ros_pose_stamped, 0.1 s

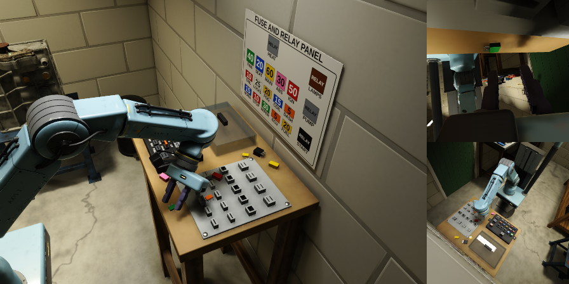R 533 -30 892, -61 -36 -71, 52 -85 -1, 30. Base. Camera 425 -567 1509, 31 71 -63, 92 -40 0
pose: {position: {x: 0.5330, y: -0.0296, z: 0.8924}, orientation: {x: 0.889, y: 0.250, z: -0.370, w: 0.101}}
gripper: {position: 0.0296}
base: {forward: 0.0000, left: 0.0000, turn_left: 0.000}

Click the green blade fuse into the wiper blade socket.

pose: {position: {x: 0.5376, y: -0.0297, z: 0.8943}, orientation: {x: 0.918, y: 0.080, z: -0.388, w: 0.030}}
base: {forward: 0.0002, left: 0.0000, turn_left: 0.000}
